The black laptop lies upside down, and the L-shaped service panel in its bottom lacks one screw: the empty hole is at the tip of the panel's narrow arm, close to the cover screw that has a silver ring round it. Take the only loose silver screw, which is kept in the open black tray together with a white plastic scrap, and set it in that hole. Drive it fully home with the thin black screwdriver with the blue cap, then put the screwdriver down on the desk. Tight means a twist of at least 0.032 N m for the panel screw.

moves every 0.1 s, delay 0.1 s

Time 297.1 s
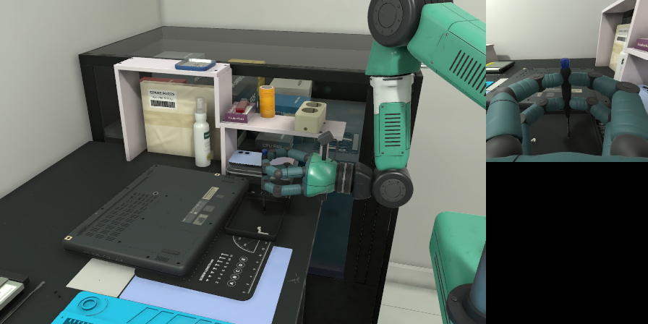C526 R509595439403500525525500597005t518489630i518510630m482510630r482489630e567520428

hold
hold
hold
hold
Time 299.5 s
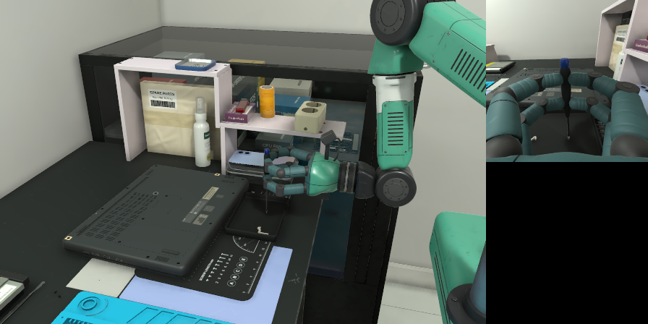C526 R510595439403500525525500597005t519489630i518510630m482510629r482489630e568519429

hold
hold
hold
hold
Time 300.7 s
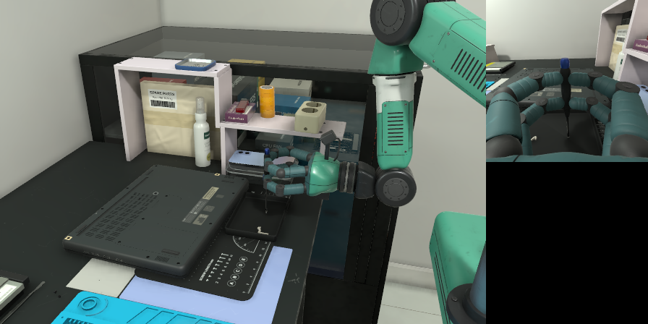C526 R510595439403500525525500597005t519488630i518510630m482510629r482489630e568519429

hold
hold
hold
hold
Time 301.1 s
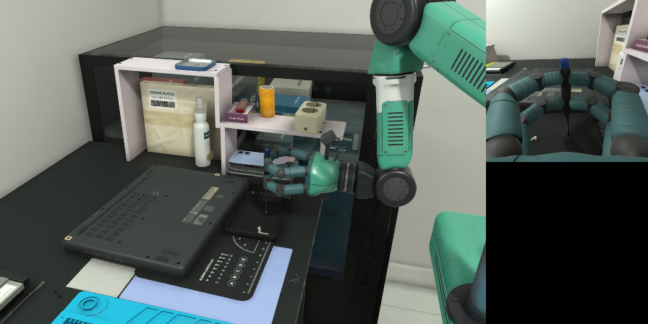C526 R510595439403500525525500597005t519488630i518510630m482510629r482489630e568519429

hold
Rt499511491i499482488
hold
hold
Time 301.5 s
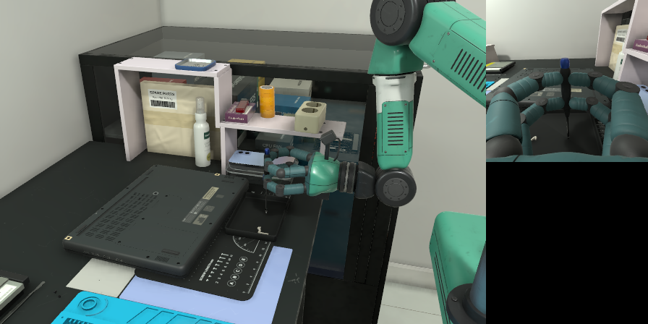C526 R510595439403500525525500597005t519489630i518510630m482510629r482489630e568519429

hold
hold
hold
hold
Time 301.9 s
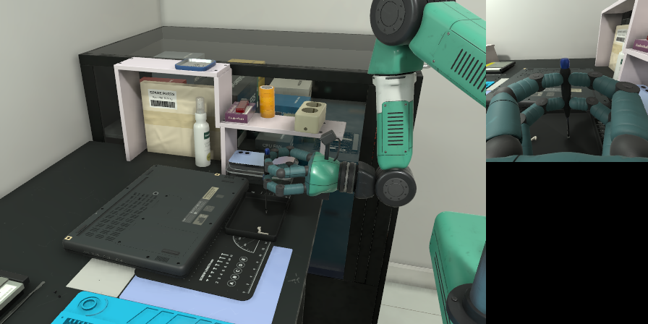C526 R510595439403500525525500597005t519489630i518510630m482510629r482489630e568519429

hold
hold
hold
hold
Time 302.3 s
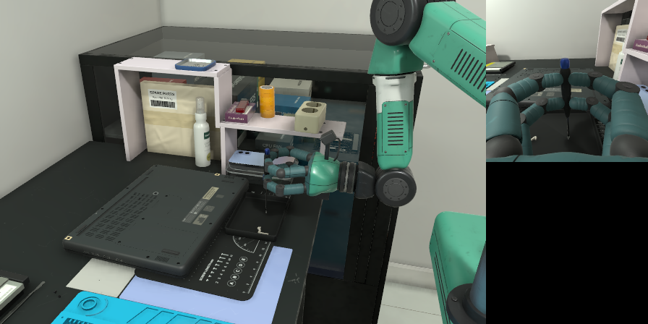C526 R510595439403500525525500597005t519489630i518510630m482510629r482489630e568519429

hold
hold
hold
hold
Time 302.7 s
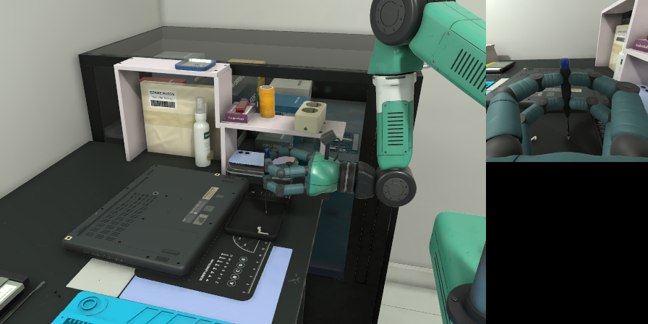C526 R510595439403500525525500597005t519489630i518510630m482510629r482489630e568519429

hold
hold
hold
R500501500
hold
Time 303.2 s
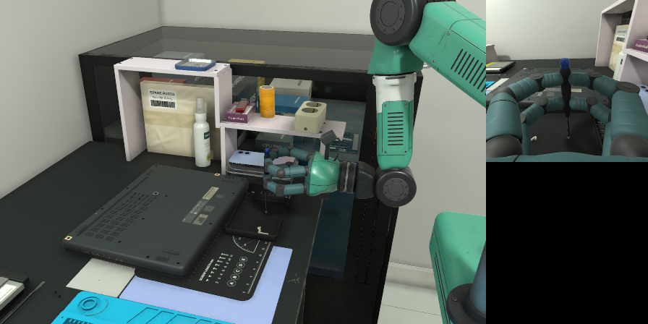C526 R510595439403500525525500597005t519489630i518510630m482510629r482489630e568519429

Rt500511493i500482489m500481488r500521484
R500502500
hold
hold
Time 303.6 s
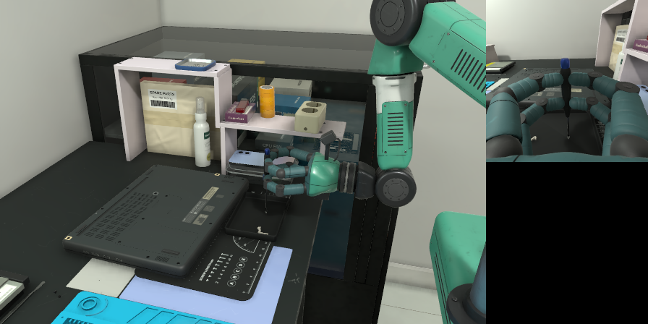C526 R510595439403500525525500597005t519489630i518510630m482510630r482489630e568520429

hold
hold
hold
hold
hold
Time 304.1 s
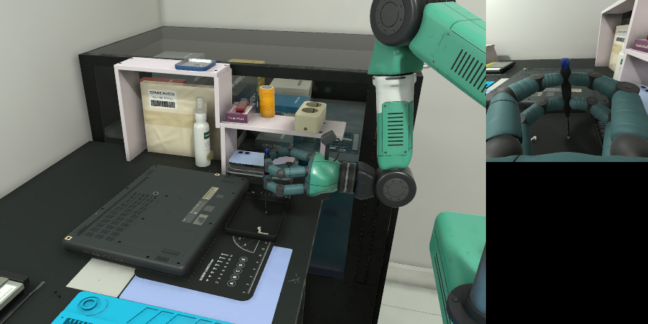C526 R510595439403500525525500597005t519489630i518510630m482510630r482489630e568520429

hold
hold
hold
hold
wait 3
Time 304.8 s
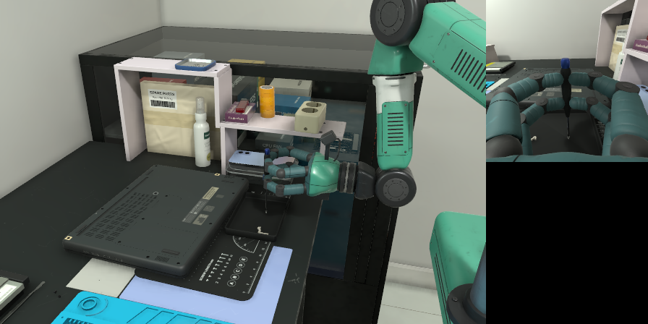C526 R510595439403500525525500597005t519489630i518510630m482510630r482489630e568520429

R500498500
R499493500
R491482501
R482473503
